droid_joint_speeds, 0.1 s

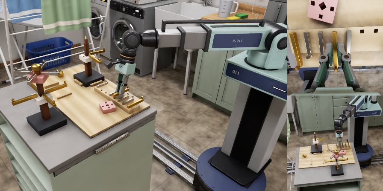R joints 34 90 85 77 9 -77 144, 624 -351 61, 27 1 -96, 0 -100 0, 9. Torso joints 654. Base. Camera 1222 390 635, -60 -60 -53, -72 69 4

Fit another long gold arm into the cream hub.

[0.10, 0.16, 0.078, 0.079, 0.05, -0.32, -0.71, 1.00, 0.000, 0.000, 0.000, 0.00]
